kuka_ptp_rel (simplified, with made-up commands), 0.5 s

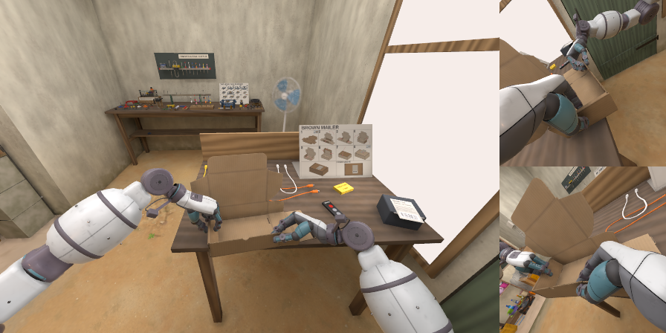R joints 35 28 -8 110 80 -63 35, 638 -94 877, -22 90 -37, 97 18 -15, 0, tips 21 44 153, 29 61 153, 5 64 154. L joints 68 46 -41 105 87 -74 -41, 669 148 877, 1 -8 -100, -16 98 -8, 0, tips 22 -48 152, 23 -81 154, 9 -55 88. Torso joints 436. Base. Head 0 31. Camera 226 0 1412, 85 0 -52, 0 -100 0

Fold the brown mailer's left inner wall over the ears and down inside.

R: SET_thumb({thumb_x -1.5, thumb_y 0.8, thumb_z -0.4})
R: SET_middle({middle_x 0.7, middle_y -1.1, middle_z -0.1})
L: PTP_REL {A1 -2.88, A2 0.75, A3 2.65, A4 -0.13, A5 3.43, A6 3.15, A7 -3.48}
L: SET_middle({middle_x 0.1, middle_y -0.2, middle_z -6.0})
